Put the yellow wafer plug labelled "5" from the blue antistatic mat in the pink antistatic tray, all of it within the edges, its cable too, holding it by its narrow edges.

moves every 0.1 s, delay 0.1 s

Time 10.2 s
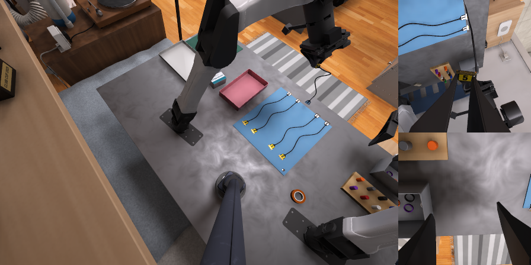C567 R648630288498600498426500567075 L593597357556575465581457538018

L459468521508499495500
L453478518507499498500
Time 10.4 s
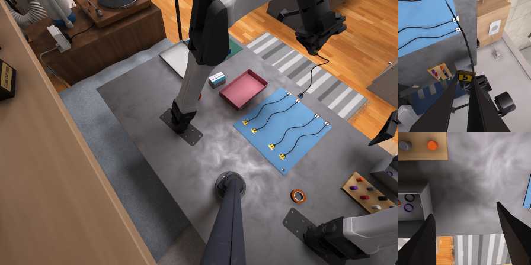C567 R648630288498600498426500567075 L585590361560574469579451536018

L452486517507499500500
L455493517506498501500
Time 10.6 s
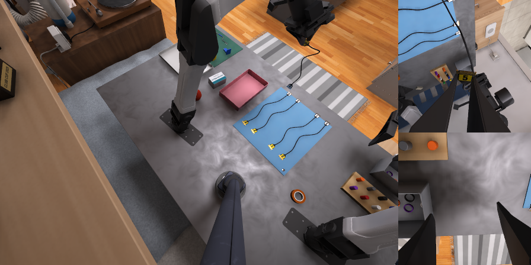C567 R648630288498600498426500567075 L574587366561575474579448534018

L459497517506498501500
L464500519506498500500
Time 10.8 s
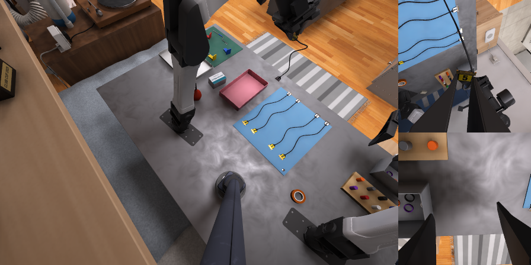C567 R648630288498600498426500567075 L568586368561576477578448534018

L468501520506497500500
L473502518505497500500
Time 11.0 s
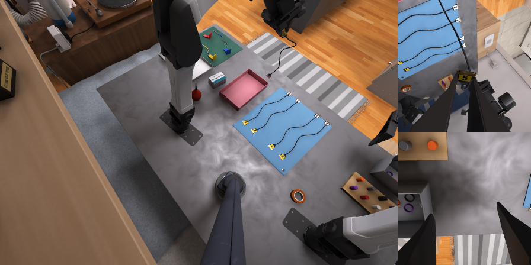C567 R648630288498600498426500567075 L562587373561577482578446533018

L477502514504498500500
L482502511503498500500
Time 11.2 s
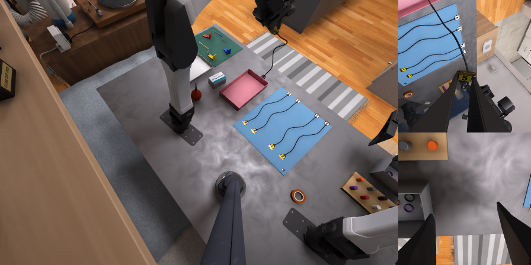C567 R648630288498600498426500567075 L557587376562577485577445533018

L487501508
L492500504
